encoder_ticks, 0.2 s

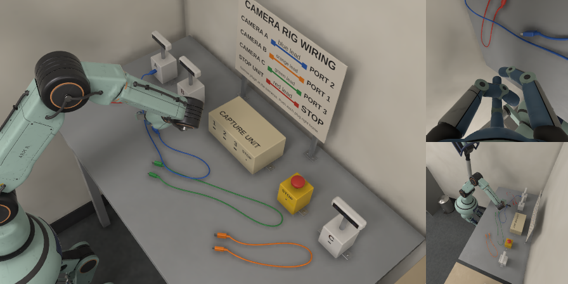R joints 12 27 97 51 80 88, 445 90 981, -15 79 -60, -64 -54 -55, 19, tips 0 28 103, 10 6 146, -10 6 147. Torso joints 218. Base. Camera 54 -809 2010, 37 51 -77, 81 -59 0
2187,2350,3152,2623,2964,3055,19,0,28,103,10,6,146,-10,6,147,218,0,0,2048

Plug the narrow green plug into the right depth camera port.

2219,2334,3149,2520,2976,2912,19,0,28,102,10,6,146,-11,6,146,218,0,0,2048
